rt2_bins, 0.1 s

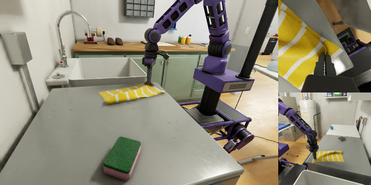R 499 60 24, -1 0 -100, -61 -80 1, 2. Camera 769 762 319, -27 -86 -44, -96 27 5

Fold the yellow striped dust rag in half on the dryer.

0 129 131 138 128 128 128 255
